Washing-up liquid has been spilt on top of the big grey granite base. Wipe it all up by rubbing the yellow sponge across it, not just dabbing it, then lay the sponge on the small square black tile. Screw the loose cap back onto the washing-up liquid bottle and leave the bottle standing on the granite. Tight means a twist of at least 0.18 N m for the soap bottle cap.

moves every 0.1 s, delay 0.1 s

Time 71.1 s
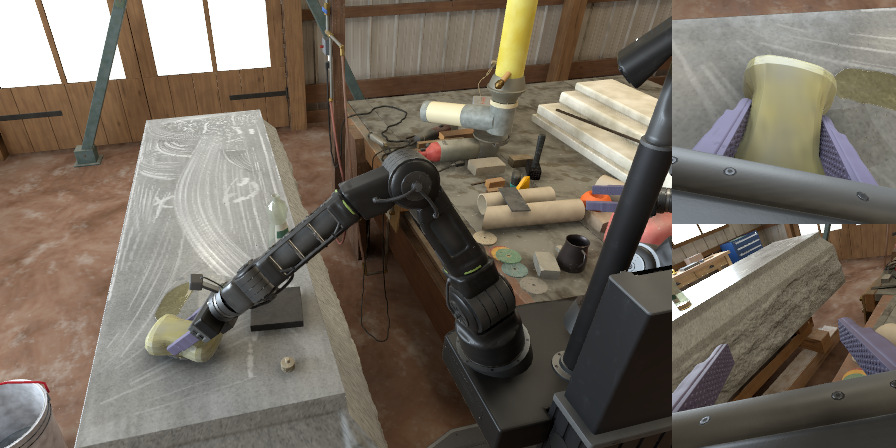C534 R670673536417524550553510584110e708611433 L413698433430570514521501598066e531607444

L499512495500500500509
L500508498
hold
L501501500
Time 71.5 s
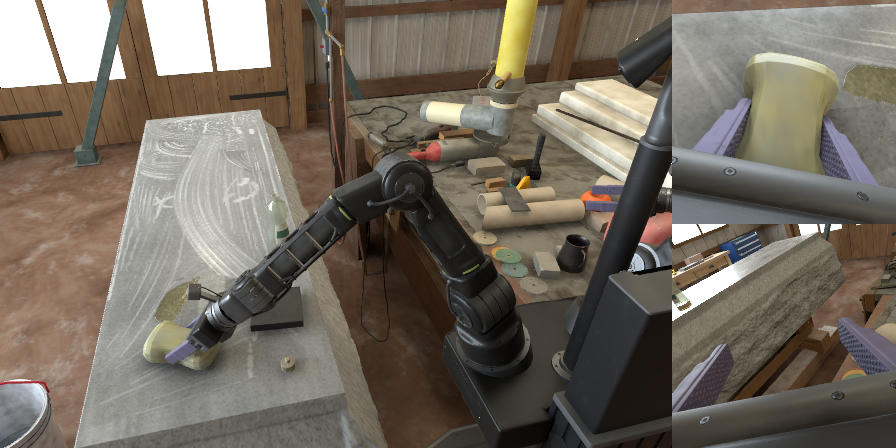C534 R670673536417524550553510584110e708611433 L413701432430570514521501598066e529609445

hold
hold
hold
hold
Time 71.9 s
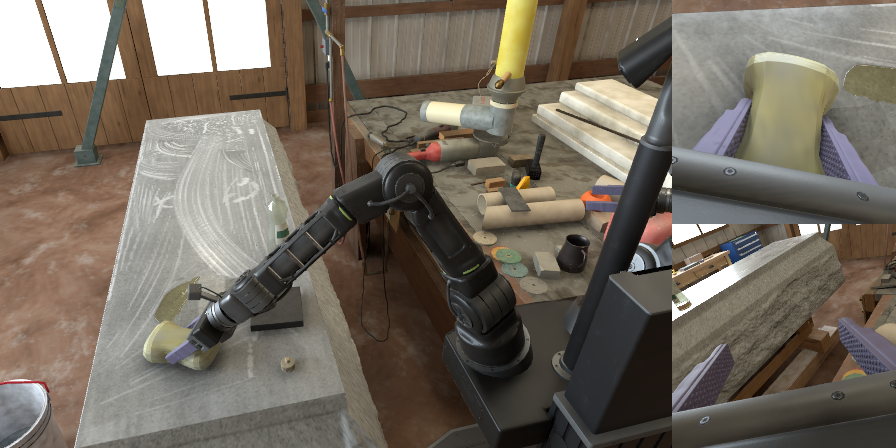C534 R670673536417524550553510584110e708611433 L413701432430570514521501598065e529609445

hold
hold
hold
hold
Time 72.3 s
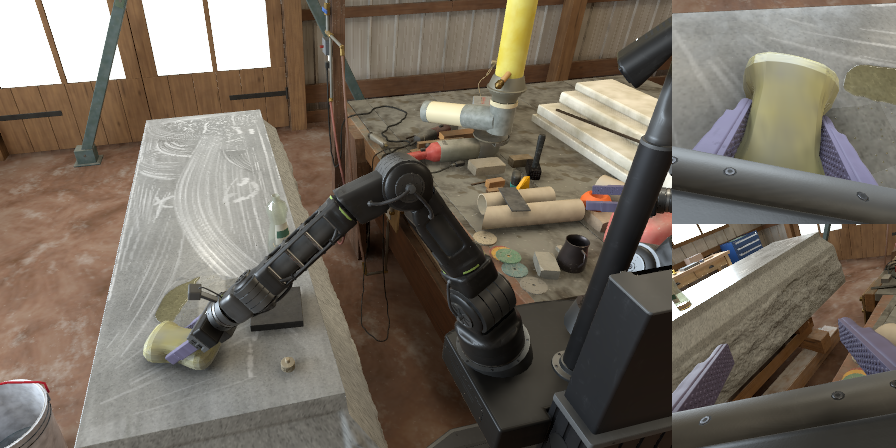C534 R670673536417524550553510584110e708611433 L413701432430570514521501598065e529609445

L493501506499499500500
L484501513499499501500
L475501521
L469500526
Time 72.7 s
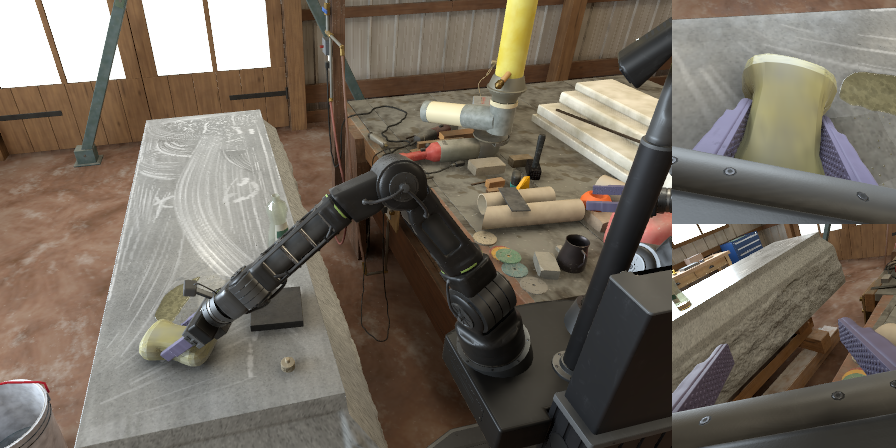C534 R670673536417524550553510584110e708611433 L407701437429569513520502598065e525613451

L467500528
L469500530
L480501534e491520523
L492500538
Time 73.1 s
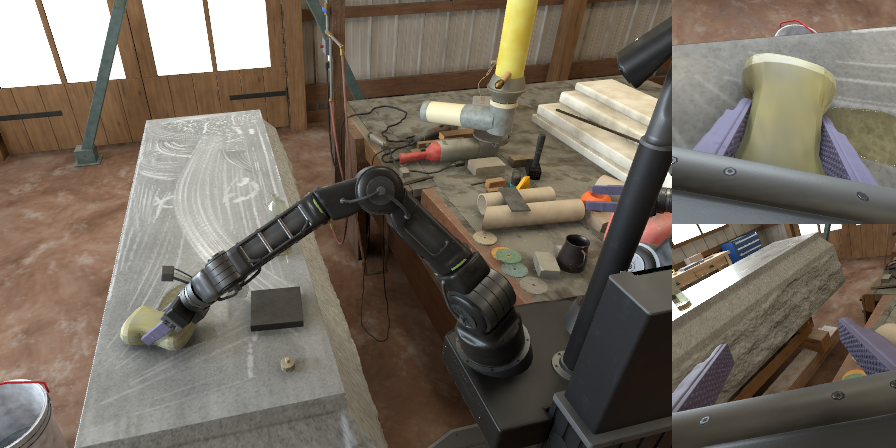C534 R670673536417524550553510584110e708611433 L394701449429570513519502598065e518623461

L502499543
L507500544
L509500544
L510500544
